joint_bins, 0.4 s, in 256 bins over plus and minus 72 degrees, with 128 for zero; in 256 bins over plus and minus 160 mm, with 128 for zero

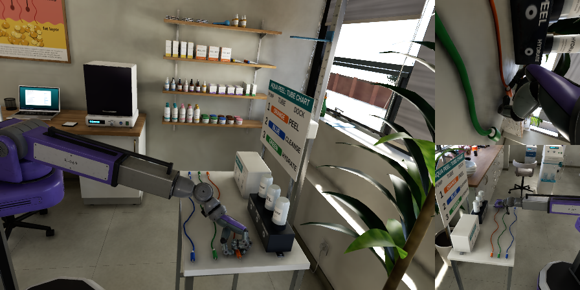R joints 37 80 165 -44 -36 -3, 611 -544 882, -27 -65 -71, 92 -40 1, 5, tips 17 32 104, 18 67 105, 6 36 87, -9 31 79, -18 32 71. Torso joints 648. Base. Camera 171 -1052 1523, 50 79 -37, 86 -50 9

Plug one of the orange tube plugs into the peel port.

128 128 128 128 128 128 0 127 129 128 128 126 128 128 128 128 128 128 128 128 128 128 128 128 128 128
